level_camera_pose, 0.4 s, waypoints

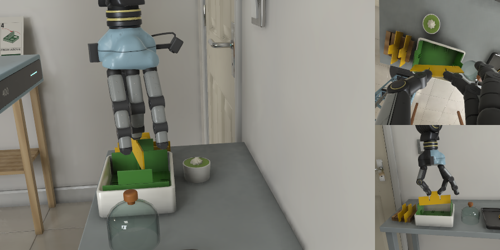R -110 240 732, 0 100 -1, 30 -1 -95, 25, tips 0 -25 175, 30 95 176, 0 23 178, -30 95 176. Camera 384, -1 32 95, 100 4 0
R473560433500600499530499405025t500500500i500500500m500500500r500500500

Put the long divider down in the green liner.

R473564433500600499515499401010t500509498m500487495
